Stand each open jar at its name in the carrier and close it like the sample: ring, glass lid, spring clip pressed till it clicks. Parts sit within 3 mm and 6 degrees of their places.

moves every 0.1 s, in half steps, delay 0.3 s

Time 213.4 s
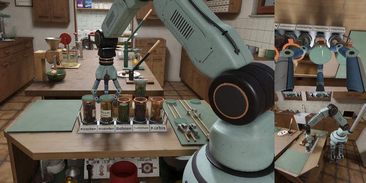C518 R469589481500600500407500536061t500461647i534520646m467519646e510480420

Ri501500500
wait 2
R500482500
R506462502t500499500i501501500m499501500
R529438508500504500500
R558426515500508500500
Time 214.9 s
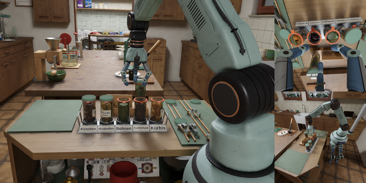C518 R502572492500600500413499549067t500458647i536521646m464521646e527468418

R584538583500516500500
R577544590501514498500
R567550596503514499500
R558552598503514499500
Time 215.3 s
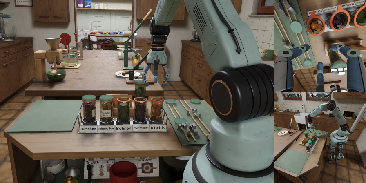C518 R524577506499600500418499558067t500458647i536521646m464521646e536472428

R553554600503514499500
R548556603503512499500
R544556601502512501500
R538552593502510501500
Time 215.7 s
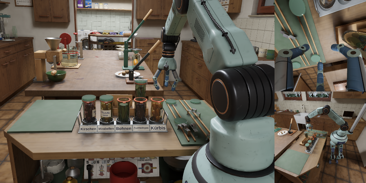C518 R538588527500600500425500566068t500458647i536521646m464521646e543487445

R529542571504508499500
R517526544504506499500
R506512521
R501504509
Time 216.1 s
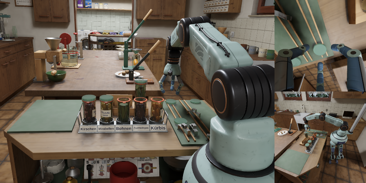C518 R548599547500600499431500572068t500458647i536521646m464521646e551515461

R499500504
hold
hold
hold
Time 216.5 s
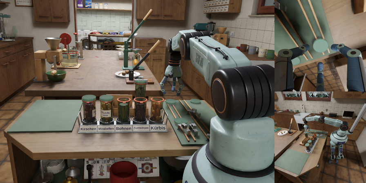C518 R550601551500600501432499574068t500458647i536521646m464521646e553528464

hold
R498512499
R498526499498500499500
R498546499497500501500
R500558500
R500548500
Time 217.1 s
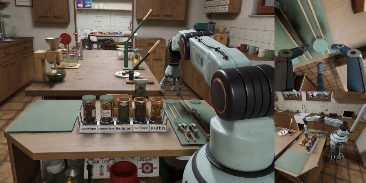C518 R549602551500600501432499574068t500458647i536521646m464521646e553528464

R500530500
R500516500
hold
hold
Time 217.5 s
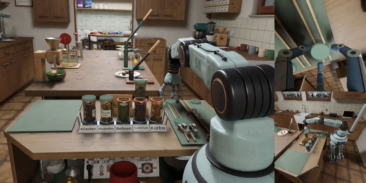C518 R549612551500600500432500574068t500458647i536521646m464521646e553535465

Rt500505500i496497500m504497500
hold
Rt500505500m504498500
Rt500505500i496498500m504498500
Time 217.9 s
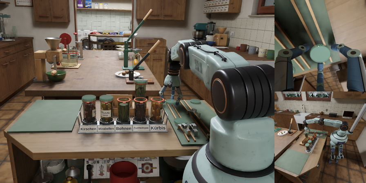C518 R549614551500600500432500574067t500458647i536521646m464521646e553536465

Rt500505500i496498500m504498500
Rt500500499i499500500m499500500
Rt500504499i495497499m505497499
Rt500509498i490494497m511493497
Rt500512497i486492496m515491495
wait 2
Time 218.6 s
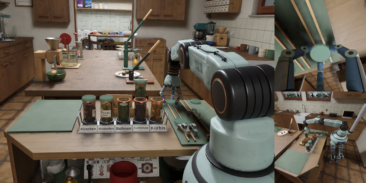C518 R549614551500600500432500574056t500465646i531518646m468518647e553536465

R497486495
R494468485498498499500
R487448464500494500500
R481438443500492500500
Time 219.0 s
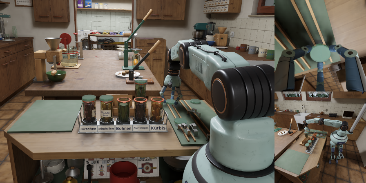C518 R549614551500600500432500574054t500466647i530518646m469518646e553536465

R478428423500492500500
R475428411498490499500
R471428406498488499500
R466428406498488499500
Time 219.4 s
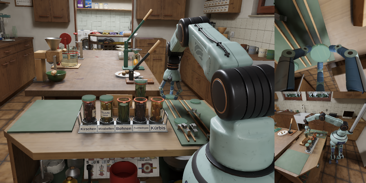C518 R546603542500600500429499570054t500466647i530518646m469518646e550515461

R459432408498488499500
R450436409496488499500
R436444415496486499500
R422454425497486501500
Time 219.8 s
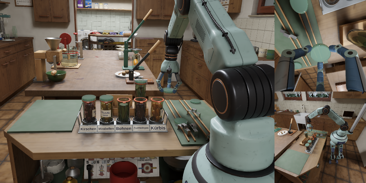C518 R540588522500600501423499564054t500466647i530518646m469518646e545488446

R407466437497486501500
R395476448498484499500
R387488460498484499500
R384498469497486501500
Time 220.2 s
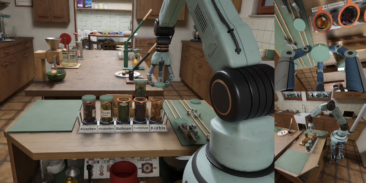C518 R525576505500600501417499556054t500466647i530518646m469518646e538473430

R388508475497488501500
R396514477499488502500
R422520482499490502500
R455524489499494502500
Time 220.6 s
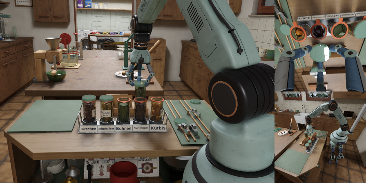C518 R501574496500600500412500547054t500466647i530518646m469518646e528471423

R482518496
hold
hold
R500498500
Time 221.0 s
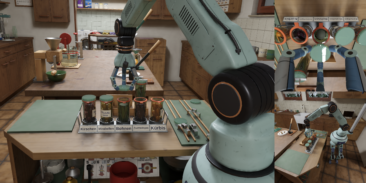C518 R486579493500600499409500541054t500466647i530518646m469518646e520476423

hold
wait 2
R501506490
R502512475
R506518458
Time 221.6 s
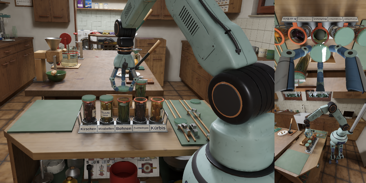C518 R486579493500600500409500541054t500466647i530518646m469518646e520476424

R507524449
R504524463502500501500
R501524484
R501520496i488492496
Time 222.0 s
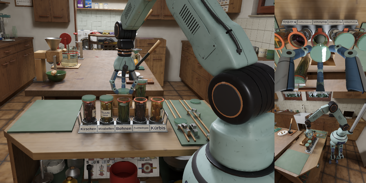C518 R487581490499600500409500541054t500466647i530518646m469518646e520474421

R501514498
R500506500
hold
hold
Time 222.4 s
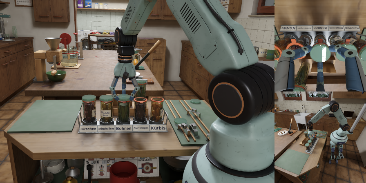C518 R488587483499600501409499542054t500466647i530517646m469518646e519473419

R500506500t500505498i494496498m507495498
Rt500501500i499500500m500500501
Rt500498500i502501500m498501500
R500504500t500496500i504502500m497502500
Rt500496500m497502499
hold
